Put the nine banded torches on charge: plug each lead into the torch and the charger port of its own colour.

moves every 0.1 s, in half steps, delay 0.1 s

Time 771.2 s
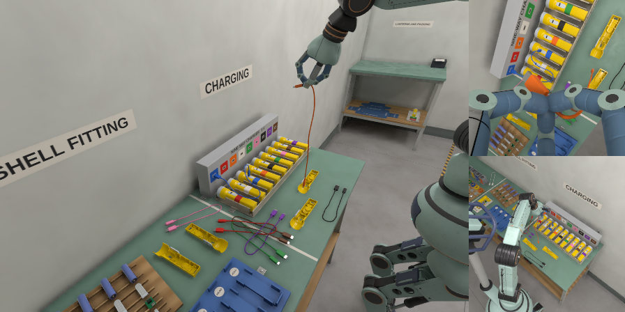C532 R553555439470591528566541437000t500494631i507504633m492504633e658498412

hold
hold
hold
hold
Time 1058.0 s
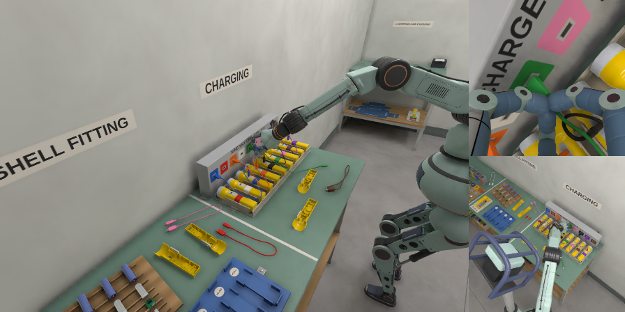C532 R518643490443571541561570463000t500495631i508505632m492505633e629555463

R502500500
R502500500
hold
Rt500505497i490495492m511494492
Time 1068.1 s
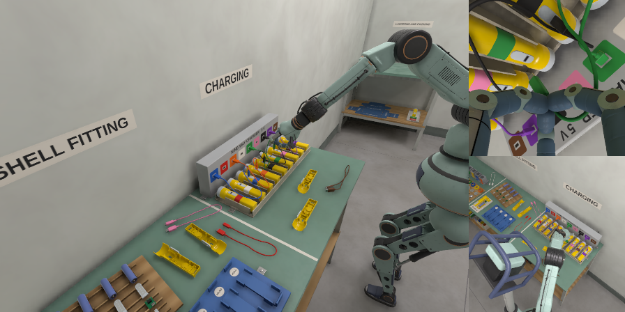C532 R540638493450577539431437535000t500494631i508504633m492504633e641534466

R491528509
R496514504
hold
hold
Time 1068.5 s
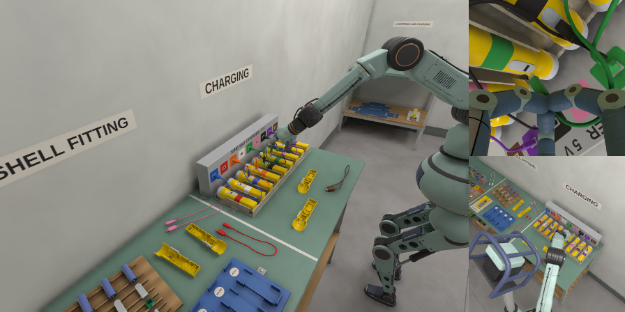C532 R538643495449577539431437535000t500494631i508504633m492504633e637540467

R500500500
hold
R502504498494498497500
R502508496490496497500
R500508498
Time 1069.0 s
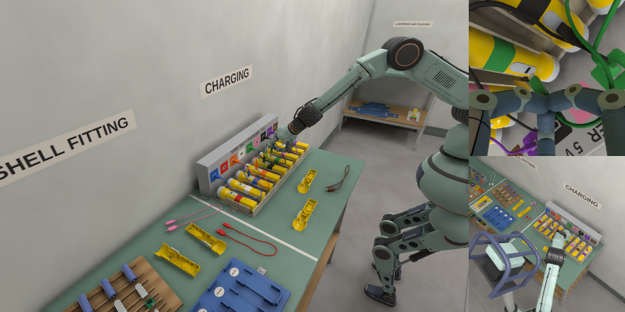C532 R539644494450578537430438536000t500494631i508504633m492504633e638540467

R498508500498498500500
R498506504
R497506506
R497508506
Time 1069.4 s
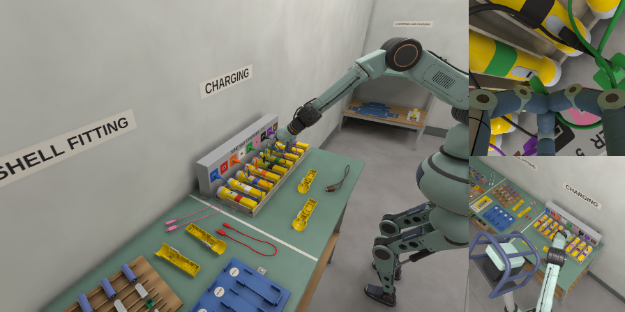C532 R538645495450579535429439536000t500494631i508504633m492504633e637540468

R497510506
R500510504
R502512500
hold
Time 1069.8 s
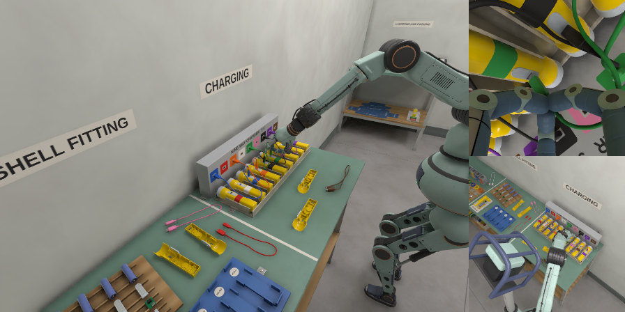C532 R538647496449579535429439536000t500494631i508504633m492504633e637542469

hold
hold
R498512500
R498516500
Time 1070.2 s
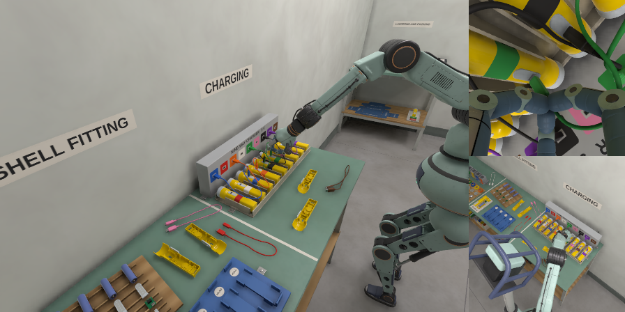C532 R538647496449579535430439536000t500494631i508504633m492504633e636542469

R500518500
R500518500
R500522500
R498524502
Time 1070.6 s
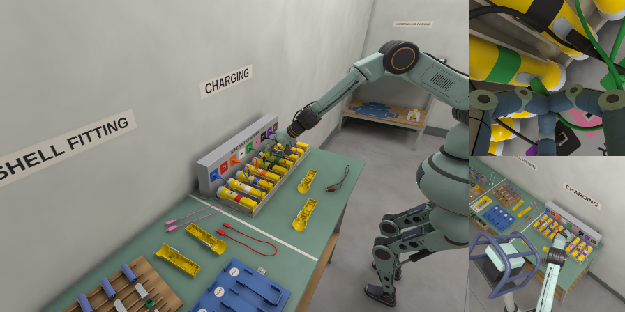C532 R538648495449579535430438536000t500495631i507505632m492505633e636543469

R498524502
hold
R498516500
R500508500
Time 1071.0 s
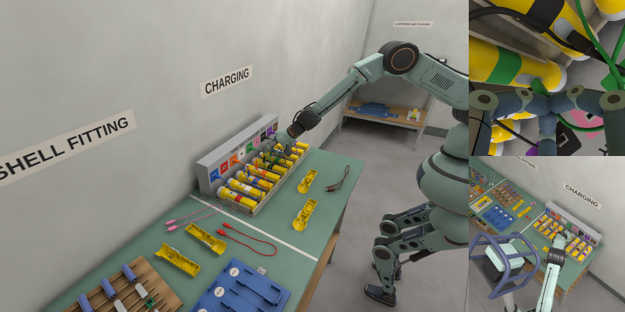C532 R538649495449578535430438536000t500496630i507506632m492506632e636543469

R500502502
R498496502
R498496500
R500498500
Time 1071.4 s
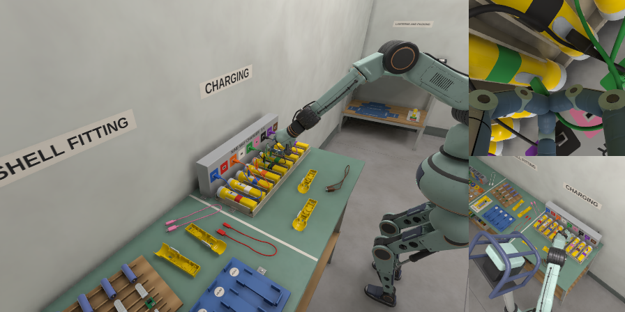C532 R538648496450579535429439536000t500495631i507505633m492504633e636543469

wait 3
Rt500506495i488493490m513493490
Rt500499498i495497494m505497494
Rt500491501i504502499m497503499
Rt500489502i507505500m494505500
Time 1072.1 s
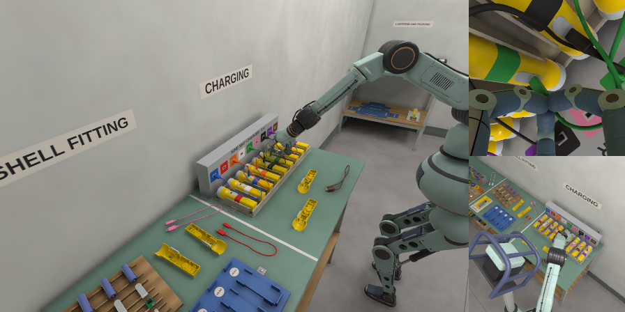C532 R538648496450579535429439536002t500491631i508504631m491503632e636542469

Ri508506501m493506501
Ri505503501m495503501
Rt500499500
hold
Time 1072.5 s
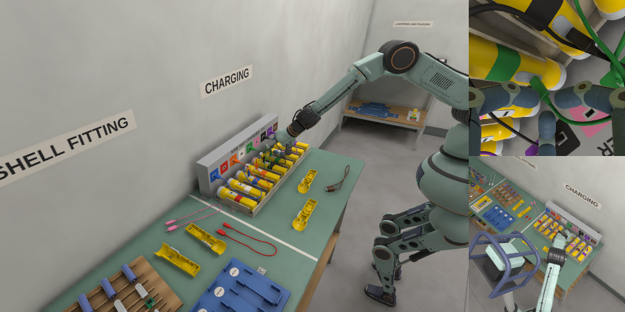C532 R538648496450579535429439536018t500483633i515509632m485509633e636542469

R506490497
R517472488
R528454479
R539440474
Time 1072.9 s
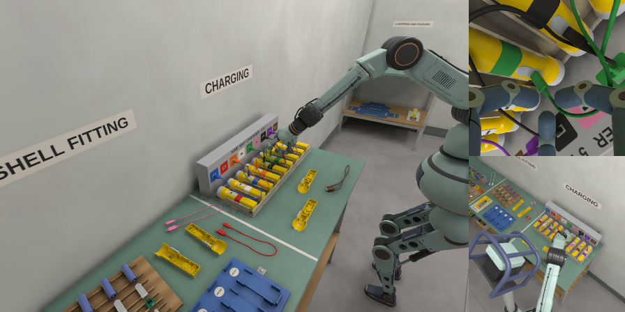C532 R541644494449579535429439536018t500483633i515508632m485509633e638539468

R543430470
R547422466
R545418466
R541422470
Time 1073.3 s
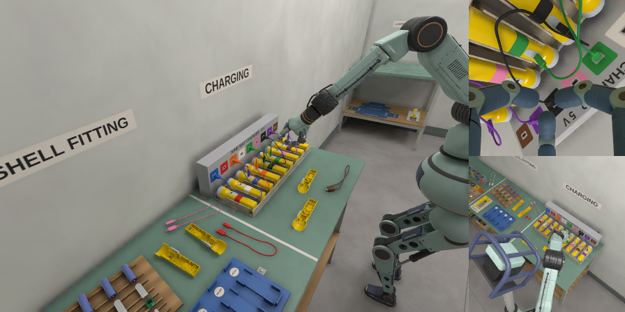C532 R550628487449579535430439536019t500483633i515509632m485509633e648525465

R533432475
R524444480
R515458485
R511472489
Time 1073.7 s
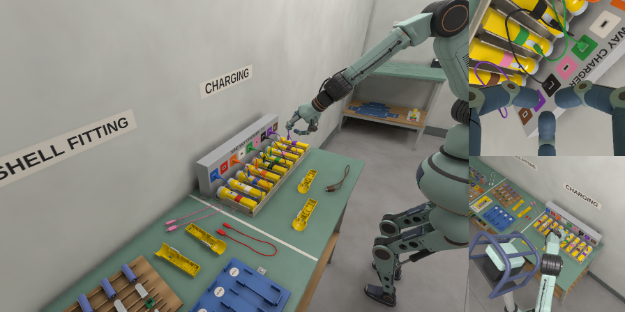C532 R557613482449579535429439536019t500483633i515509632m485509633e659515462

R507482493
hold
hold
hold
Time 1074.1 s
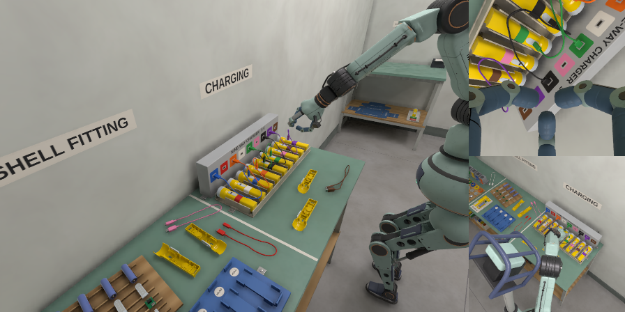C532 R558610481449579535429439536019t500483633i515509632m485509633e662513462

hold
hold
B499496500
B497489500
B495482501
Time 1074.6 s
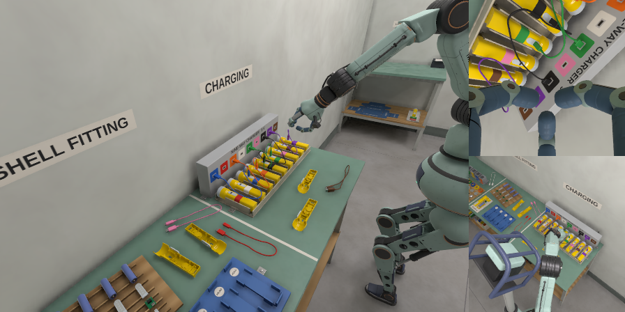C532 R559610481450579535429439536019t500483633i515509632m485509633e663513462

B493476501
B492471501
B491468501
B491468502
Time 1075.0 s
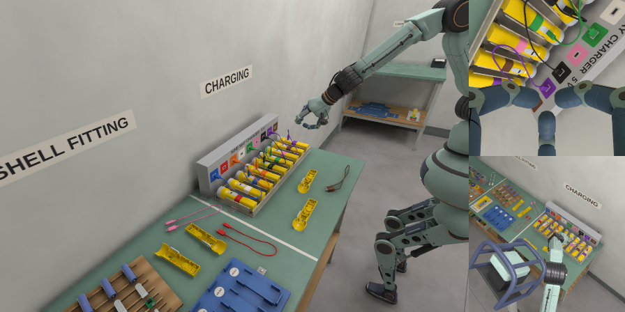C532 R570610489449579535429439536019t500483633i515509632m485509633e674513471

B492470502
B493474501
B494479500
B496486500
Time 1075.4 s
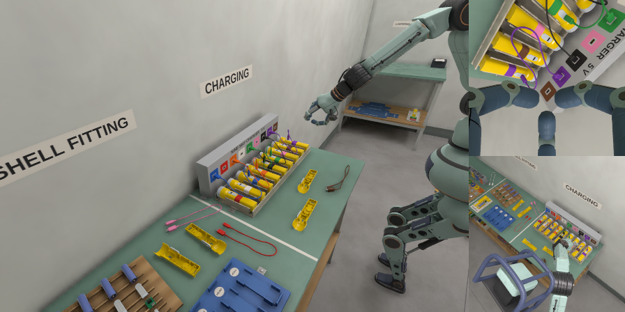C532 R580610496449579534429439536019t500483633i515509632m485509633e684513478

B498494501
hold
hold
hold
